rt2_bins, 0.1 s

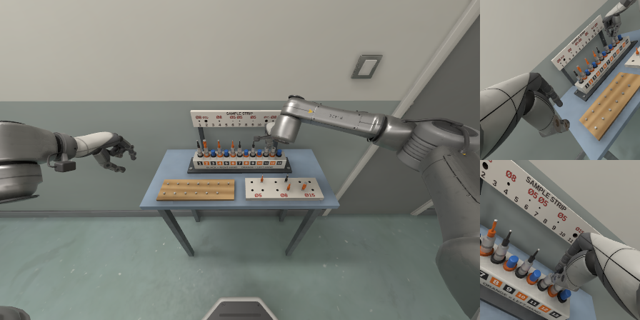R 721 -124 141, 25 0 -97, 97 0 25, 1, tips 16 37 134, 17 61 136, 7 48 71, -11 45 63. L 506 362 230, 20 -7 -98, -92 33 -21, 18, tips 15 -27 134, 17 -75 136, 7 -47 80, -11 -44 71. Base. Head 0 43. Camera 137 1 594, 72 0 -69, 0 -100 0

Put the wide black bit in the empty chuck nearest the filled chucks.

0 128 128 128 128 131 128 255 128 128 128 128 128 128 128 128 128 128 128 128 128 128 128 128 128 128 210 128 128 128 128 128 128 128 128 128 128 128 128 128 128 128 128 128
